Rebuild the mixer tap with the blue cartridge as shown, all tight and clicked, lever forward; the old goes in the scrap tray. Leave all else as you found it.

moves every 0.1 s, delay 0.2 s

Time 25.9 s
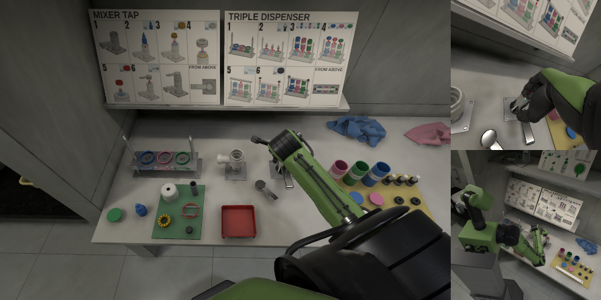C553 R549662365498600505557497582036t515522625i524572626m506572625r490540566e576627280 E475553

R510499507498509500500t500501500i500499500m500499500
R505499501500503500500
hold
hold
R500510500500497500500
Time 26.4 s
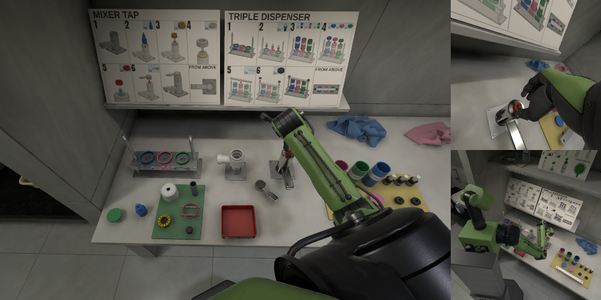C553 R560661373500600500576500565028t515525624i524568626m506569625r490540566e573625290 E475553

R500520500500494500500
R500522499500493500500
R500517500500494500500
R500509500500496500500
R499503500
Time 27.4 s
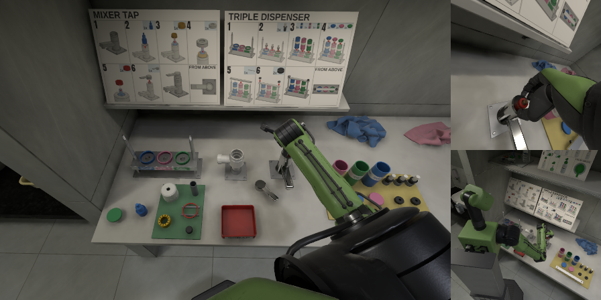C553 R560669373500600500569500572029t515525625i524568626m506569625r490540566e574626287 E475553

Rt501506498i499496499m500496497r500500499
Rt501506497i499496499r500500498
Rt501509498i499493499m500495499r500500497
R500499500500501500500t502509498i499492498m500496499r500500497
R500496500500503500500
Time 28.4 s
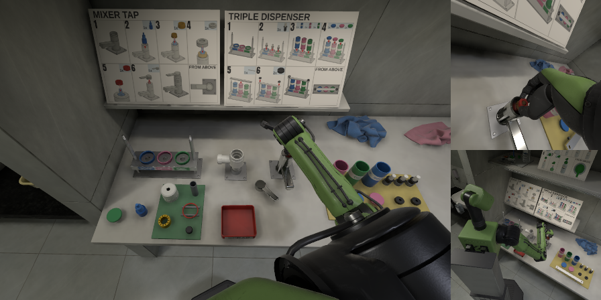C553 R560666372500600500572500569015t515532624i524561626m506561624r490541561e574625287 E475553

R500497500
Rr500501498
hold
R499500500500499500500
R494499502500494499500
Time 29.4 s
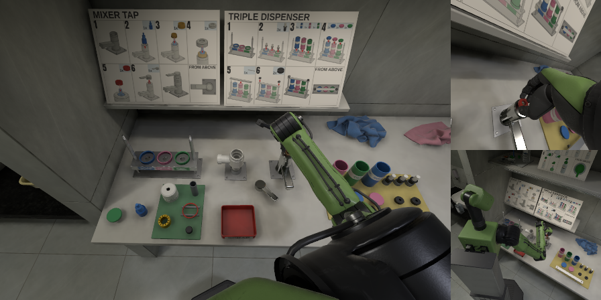C553 R554664374501600500561499579015t515532624i525561626m506561624r490543556e571627288 E475553

R471554505500481502500t503518494i497488496
R482557502500483500500t503520494i497487496m499493497
R491548500501486499500
R496536500502488498500
R499525500501492498500i497487495
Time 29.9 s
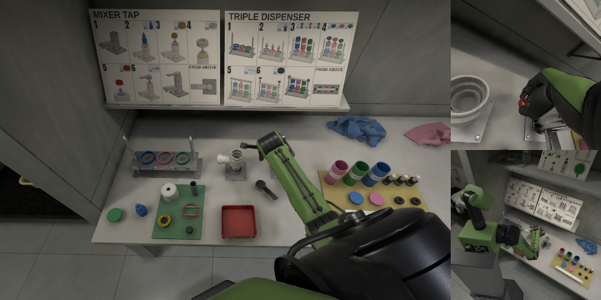C553 R536687378498600499527502596014t515532624i524561626m506561624r490543556e558633285 E475553

R500518499t502514495i498490496m500495498
R500509500500499500500t501505499i500496499m500498499
Rt500499500i500501500m500501500
Rt500498500i500503500m500503500
Rt500498499i500504500m500504500
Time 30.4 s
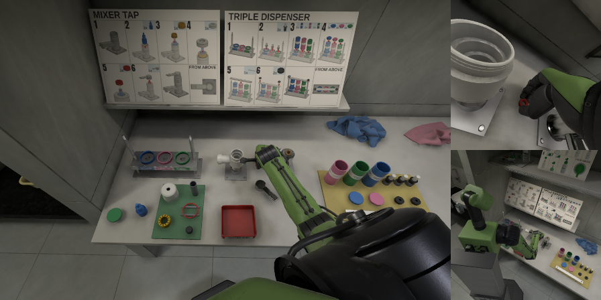C553 R535699378500600500515500599014t515531624i524561626m505561624r490543556e554634285 E475553

Rt500497500i500505500m500504500
Rt501490500i500513500m500510501r500498504
Ri500514500m501507501r500497506
Rt500492500i499512500m501505501r500498507
R500501500t500498500m501502501r500500506
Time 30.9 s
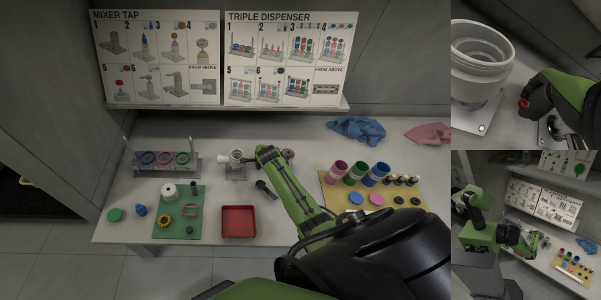C553 R535699378500600500515500599031t515524624i524570625m505570624r490541558e554634285 E475553

Rr500500504
Ri500501500m500501500
Rt500502500i500502500
Rt500507499i500498500m500498499
Rt501513498i500494500m500495499r500500497
R500499500t501515497i500492499m500493498
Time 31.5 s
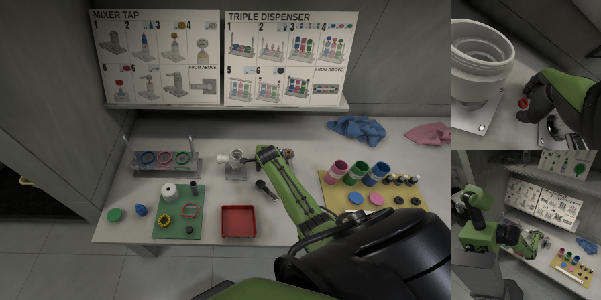C553 R535699378500600500515500599041t515520624i523578625m506573625r490540566e554634285 E475553

R501491500500502500500t500503500i500497500m500500499r500500498
R501480500500505501500t499486502i500507500m500511501r500500502
R501465500499509502500t499475502i501513501m500518502r500500503
R501453499499513503500t500479501i501511500m500515501
R506445499500515502500t500488500
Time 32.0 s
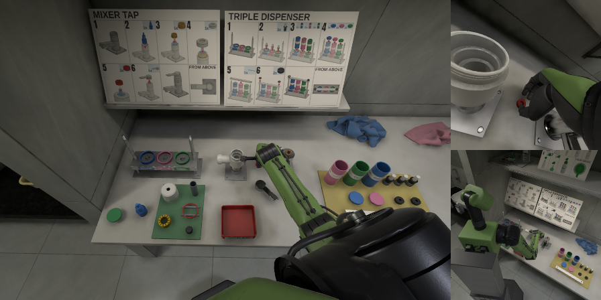C553 R536695378500600500518500598030t515528623i523575625m506571624r490540564e556634285 E475553

R514444499501515500500m500503500
R527449497501517498500
R537459493500520497500
R543475489499524497500
R543489488498525498500
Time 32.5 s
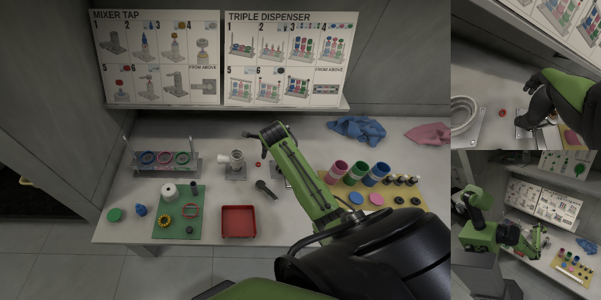C553 R542669377498600501543500590064t515508624i524586625m506586625r490540566e564630287 E475553

R532498491499522499500
R520500496500516500500
R509500499500508500500
hold
hold
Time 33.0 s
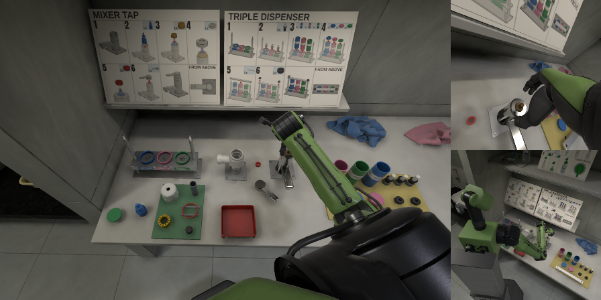C553 R559662373500600500574500568064t515507624i524586625m506586625r490540566e573625289 E475553

hold
R500508499500498500500
R500515500500495500500
R500520500500493500500
R500520500500493500500
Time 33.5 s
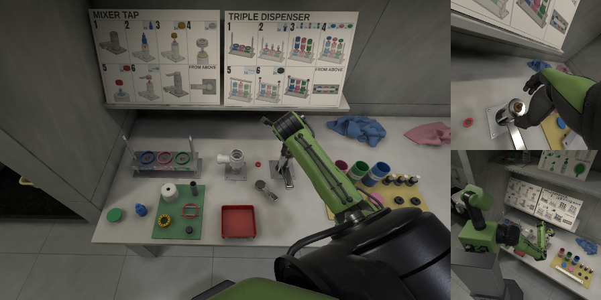C553 R560664372500600500574500567064t515507624i524586625m506586625r490540566e574625289 E475553

R500518499500494500500
R499513500500495500500
R499507500
hold
R500500499
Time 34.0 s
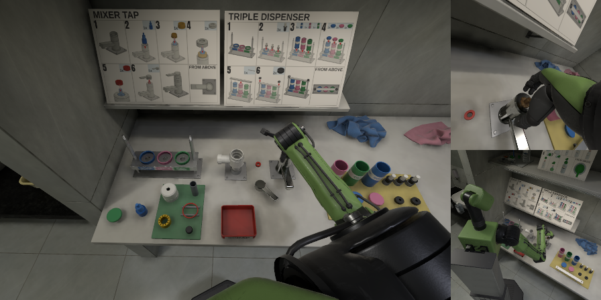C553 R560673373500600500566500575064t515507624i524586625m506586625r490540566e574627285 E475553

Rt500505500i500495500m500496500
Rt500512500i500487500m500488500
Rt500512500i500487500m500488500
Rt500511500i500493500m500489500
Rt500498500i499501500m500498500
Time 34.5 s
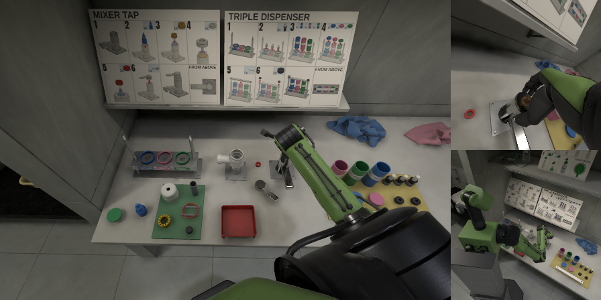C553 R560673372500600500566500575049t515515625i524578625m506579625r490540566e574627285 E475553

Rt501516497i498491499m500493498r500500499
Rt503535490i498481496m499484494r500500497
Rt505547481i498474493m499477491
R499499500r500500497
R500494501500502500500t506547480i497472492m500476491r500500497
R500487501500504500500t505545481i497473492m500477491
R499479500500507500500t504541485i497476494m499479493r500500497
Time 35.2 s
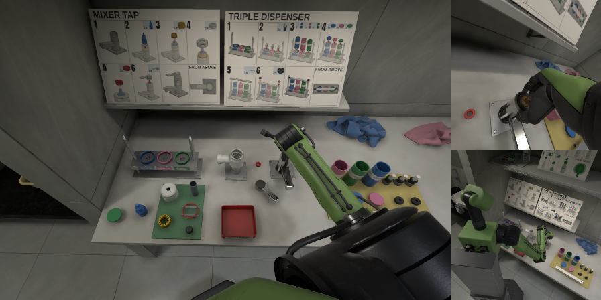C553 R560673372500600500566500575041t515519624i525575626m506574625r490540562e574627285 E475553

R499476499500508500500t504535488i497480495m499482494r500501497
R500477500500508500500t504530491i497482496m499485495
R501481500500507500500t503526494i498485497m500487497r500501498
R500489500t503523495i498486498m500488497r500501498
Rt502523495i498486497
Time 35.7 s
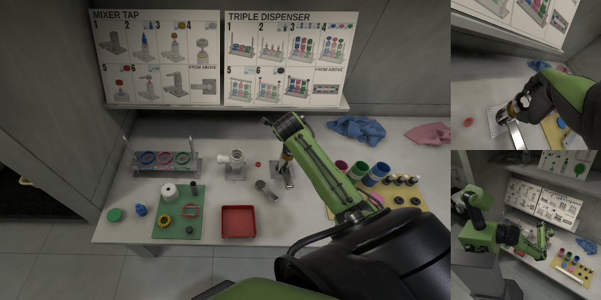C553 R560662372500600500575500566042t515518624i524575626m506574625r490541558e574625289 E475553

R500500500m500489497r500501499
Rt502527493i498485496m500488496r500501499
R501500498t503535490i498482496m499485495
R503498489502498498500t504538488i498480495m499483494
R506497478504496497500t504540486i498479494m499482493
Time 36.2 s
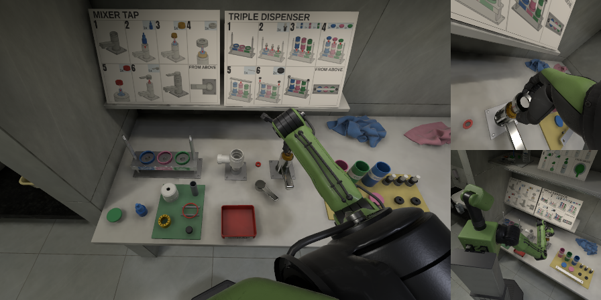C553 R560661372500600500577500564042t515517624i524574625m506573625r490543556e574624290 E475553

R510504465503494496500i498479495
R513515456500493495500t504539487m500482494
R515528454496492496500t504537488i498480495m500483494
R515538459495492498500t503534490i498481496m500484495
R516546466494492500500t503531491i498483496m500486495
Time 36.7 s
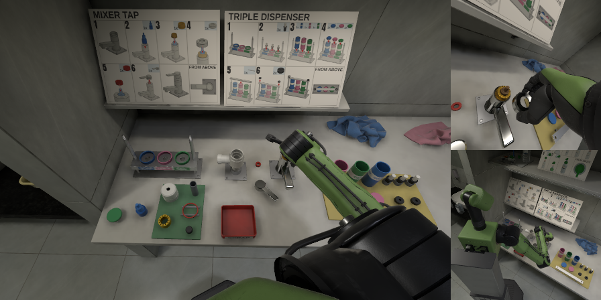C553 R565664357506600503570493571041t515518624i524575626m506573625r490543556e585622278 E475553

R516550472495491501500t503529492i498484496m500487496
R507549482498487505500t503527493m500488496
R497544491501483507500t502526494i498485497
R493533497502483506500
R495522500502485503500t503528493
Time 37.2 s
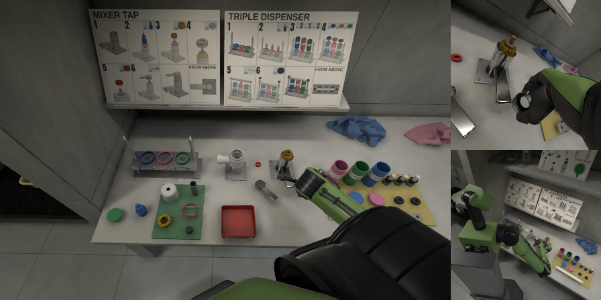C553 R571688342503600498555500584042t515517624i525574625m506573625r490543556e593619262 E475553

R498515502501489501500t503530492m499487496
R500513501500493500500t502524495i498488498m499490497
R500508500t501508499i499496499m500496499
Rt500499500i500501500m501501500
Rt500498500i500502500m501502500
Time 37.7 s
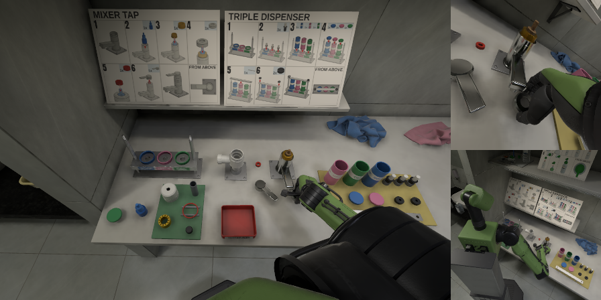C553 R569699342500600500536500593042t515517624i524575626m506574625r490543556e591621257 E475553

Rt500497500i500503500m500503500
Rt500496500i500504500m500504500
Rt500491500i500510500m500511500r500498504
Rt500493500i500508500m500509500r500497506
Rt500496500r500498508
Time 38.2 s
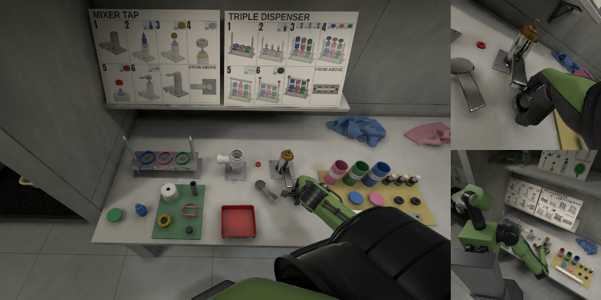C553 R569699342500600500536500593052t515512624i524579626m507578625r490543556e591621257 E475553

Ri499501500
Rt500501500r500500504
hold
hold
R500490500500504500500r500500501
R500479500500510500500
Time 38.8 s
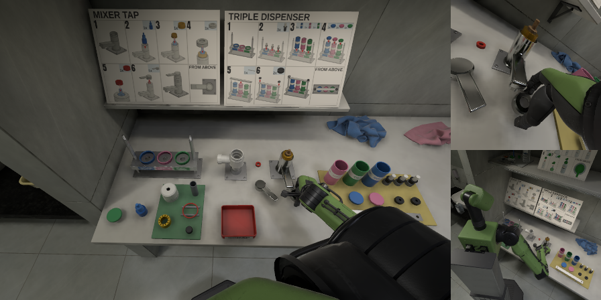C553 R569699342500600500536500593064t515507624i524586626m507586625r490540565e591621257 E475553

R500471500500518501500
R499467501501525501500
R497456507503525500500
R494446515506522500500t500504500i500497500m500496500
R490446527510518502500t500505500i500496500m500495500
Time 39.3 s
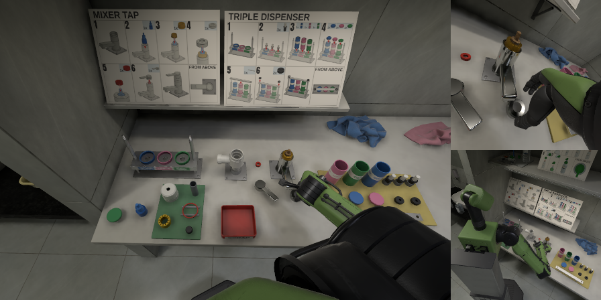C553 R569688342499600501557500582064t515507624i523586626m507586625r490540566e593619260 E475553

R487453537512516505500i500496500m500495500
R485466546511515508500t500503500i500499500m500498500
R485479550509515510500t501515498i500493499m500493498r500501498
R488491544505512509500t500503500i500498500m500498500r500501500
R491499532501508506500t500498500m500501500r500500501
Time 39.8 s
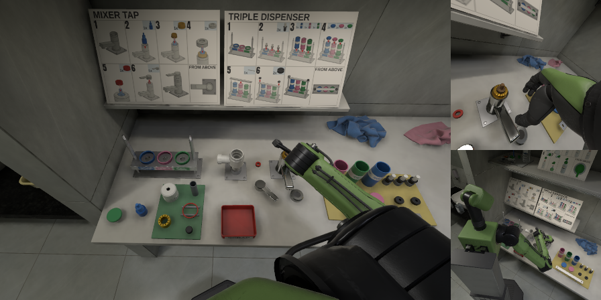C553 R564664358495598518582494558055t515512624i523582626m507581625r490540566e589620274 E475553

R496501516500504503500
hold
hold
hold
R500500500500500500500
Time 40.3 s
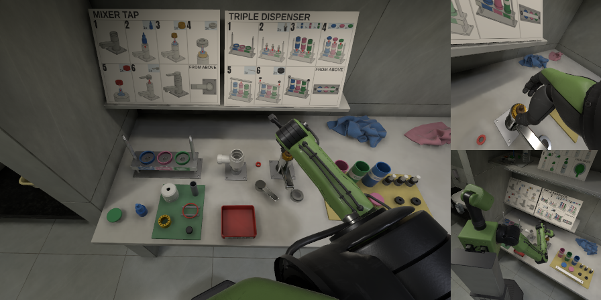C553 R560662372488597523589500546051t515514624i523580626m507580625r490540567e578624284 E475553

Rt500497501i499504501m499495499
Rt500489501i497513501m498483489
Rt500481500i494520499m499469472
Rt501479498i494520497m500470458
Rt500485498i495513497m502484465
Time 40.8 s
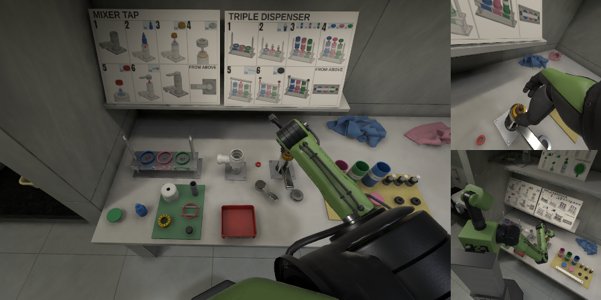C553 R560662372488597523589500546055t515510625i522586627m505573622r490540567e579624284 E475553

Rt500492498m501494479
Rm500499491
hold
R500501500t500508501i500496501
R500507500500498500500t500517502i500488502
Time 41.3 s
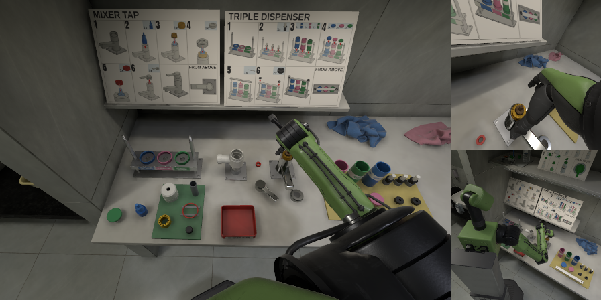C553 R560662372488597523589500546072t515488623i515606624m506544576r490540567e579624284 E475553

R500515500500495500500t500516501i499488501
R500521499500492500500t500513500i499486500
R500522499500492500500t500511500i500488500
R500519500500493500500t500507500i500487500
R500514500500495500500t500511500i500492500
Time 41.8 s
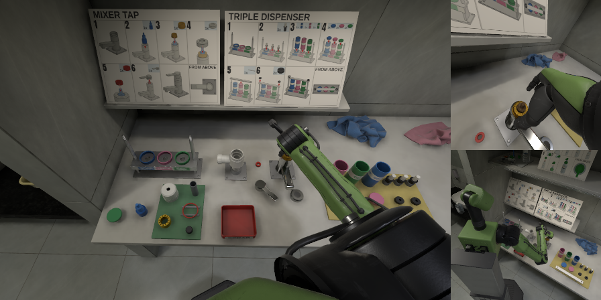C553 R560667372487597522586500552047t515506624i515592625m506544574r490540567e579625282 E475553

R500508499t500511500i500488500
Ri500488500
Rt500509500i500489500
Rt501508498i501491498r500500499
Rt503525492i504474491m500500497r500500497
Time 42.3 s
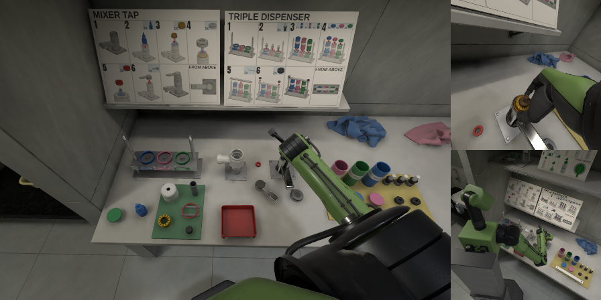C553 R560673372485597521582500558023t515520625i515573625m506544574r490540567e579626279 E475553

Rt504538484i506462483
Rt503530490i504470489m501500497r500500497
R499500501499498499500t502524493i503475492m501500497r500500497
R498500503493493494500t502523494i503476493m500500497r500500497
R497499503486486488500t503526492i504474491m500500497r500500497
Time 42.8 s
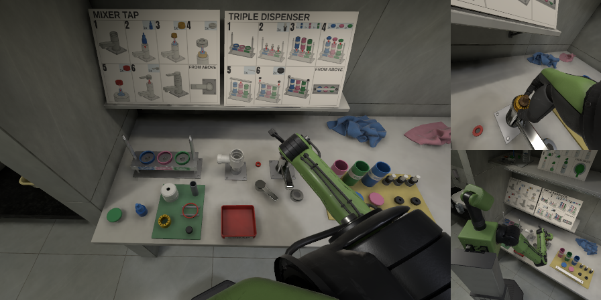C553 R560673372485597521581500558018t515524624i515570625m506544571r490540563e579626279 E475553

R496499505483473482500t502528491i504472490m500500497r500501497
R495500504482461478500t501529490i505470489m500500497
R493500503486453477500t500531489i505468488m500500497r500501497
R493501501491450477500t499528490i505470489m500500497
R493502498496449477500t500522493i498476492m500501498r500501498
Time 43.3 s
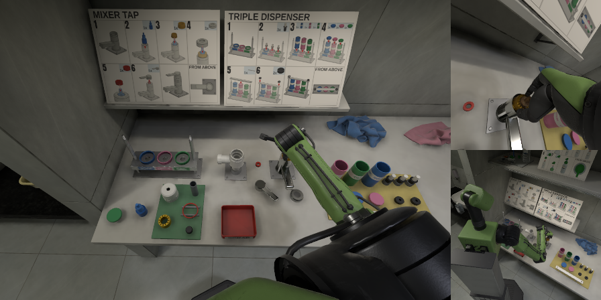C553 R560673372511599494548500588018t517524624i515570625m507544566r490541559e574627285 E475553

R493505496499450476500t504532488i493467486
R496504495504450475500t505538485i505462483m500501499r500501499
R499504493509450476500t505540484i507461483
R500505493514451478500t504536486i506465485
R501505493517452480500t502533488i505467487
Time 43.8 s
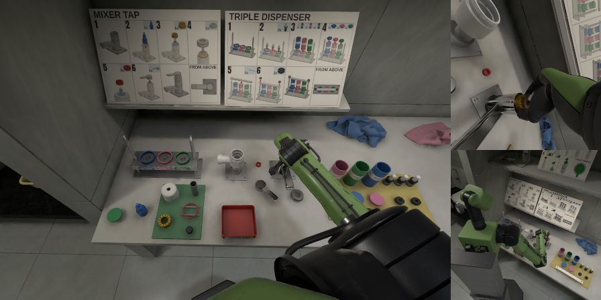C553 R560673372549584522460499592018t516524624i515569625m507545563r490543556e580626277 E475553

R502506494520455484500t502530490i505470489
R504506494522458487500t501524493i504476493
R504505494517471492500t501511498i500490498
R503506495509486496500t499501500i496502500
R501503498503495499500t500498500i498502500
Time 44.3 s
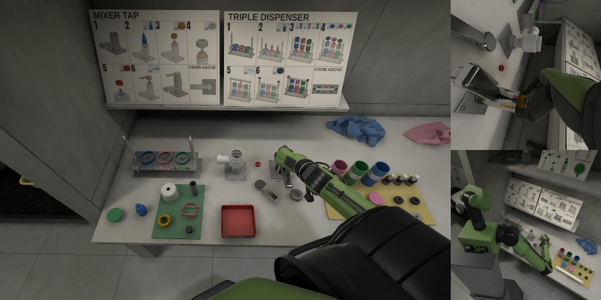C553 R559673372529551581406499535019t516524624i518569626m507545562r490543556e594618266 E475553

Rt501498499i499503499
R500500499500500500500t501497499i499504499
R501500499t501493500i500507500m500499505r500499504
Rt500493500i500505500m500498507r500499505
R500500500t500497500i501502500m500499509r500499505
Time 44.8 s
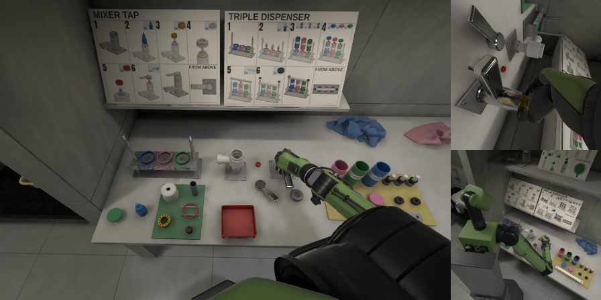C553 R559674371524547585404500528025t516520624i514574625m507545563r490543556e595617264 E475553

Rt499500500r500499505
Rm500500504r500499505
Rr500499504
Rt500501500m500500502
hold
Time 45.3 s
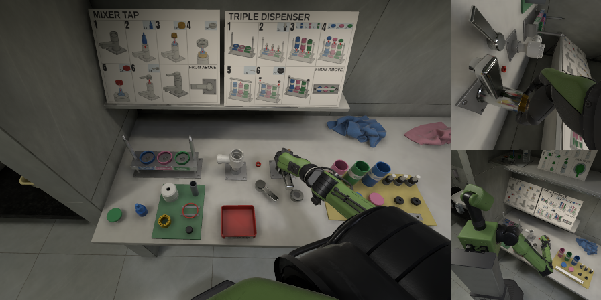C553 R559674371524547585404500528030t515515624i515577625m507543573r490541564e595617264 E475553

hold
R499499500497504501500
R498499502493510502500
R497497504486522506500
R496496505481534511500
R497495505480543515500
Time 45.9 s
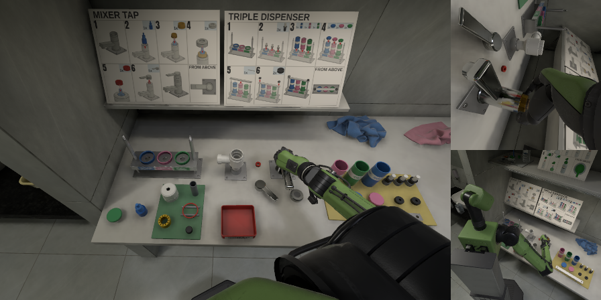C553 R559674372531553579407500537029t515516624i515577625m507543574r490540566e595617265 E475553

R498496506481547518500
R500497506484548521500
R501497506488548522500
R504497505493549523500
R505498504497550524500
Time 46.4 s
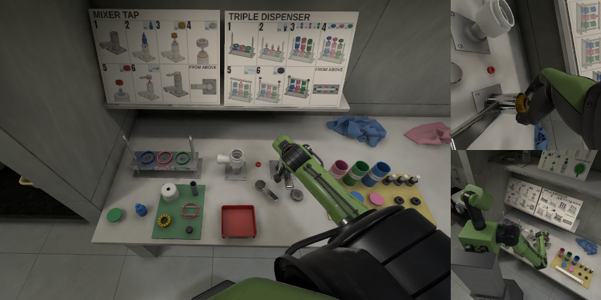C553 R559674372548585521462499592029t515516624i515577625m507543574r490540566e582626274 E475553

R506499502502550524500
R506499500506549523500
R507500498511548523500
R507501497516545523500t500502500i500498500
R505501496518534520500t500505500i500496500
